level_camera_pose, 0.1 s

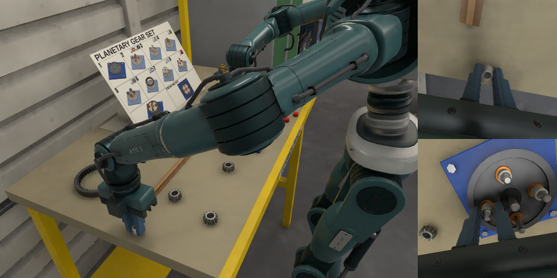R 70 501 839, -1 100 0, 56 0 83, 22. L -187 546 481, 0 100 0, 90 0 -44, 17. Base. Camera 563, -2 55 83, 100 4 0
R517625460499600500556500583022 L453636370500600500590500456017 B500500500

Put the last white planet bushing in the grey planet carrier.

R518618460 L453636370500600500590500456006
